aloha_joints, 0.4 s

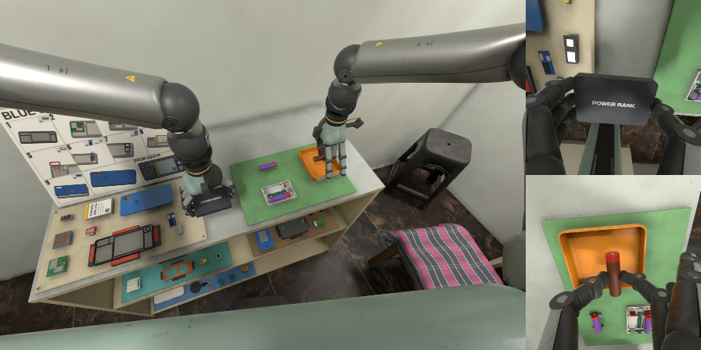R joints 108 33 -126 89 -64 15 -49, 585 -251 78, 0 0 -100, -97 -23 0, 9, tips 0 -13 144, 23 88 140, 0 14 146, -23 81 144. L joints 110 25 -118 119 -65 7 -76, 437 108 96, -1 1 -100, 24 -97 -1, 94, tips 0 57 146, 23 -55 147, 0 -55 147, -23 -55 147. Torso joints 669. Base. Camera 129 -8 626, 58 -5 -81, -9 -100 0
[1.923, 0.441, -2.060, 2.073, -1.143, 0.126, -1.318, 0.74, 0.000, 0.057, 0.146, 0.023, -0.055, 0.147, 0.000, -0.055, 0.147, -0.023, -0.055, 0.147, 1.880, 0.583, -2.201, 1.549, -1.119, 0.263, -0.859, 0.07, 0.000, -0.013, 0.144, 0.023, 0.088, 0.140, 0.000, 0.014, 0.146, -0.023, 0.081, 0.144, 0.669, 0.000, 0.000, 0.000]

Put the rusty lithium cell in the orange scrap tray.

[1.923, 0.441, -2.060, 2.073, -1.143, 0.127, -1.318, 0.62, 0.000, 0.022, 0.143, 0.023, -0.035, 0.147, 0.000, -0.034, 0.147, -0.023, -0.034, 0.147, 1.880, 0.584, -2.205, 1.539, -1.119, 0.262, -0.868, 0.00, 0.000, 0.013, 0.129, 0.023, 0.089, 0.140, 0.000, -0.028, 0.118, -0.023, 0.081, 0.143, 0.669, 0.000, 0.000, 0.000]
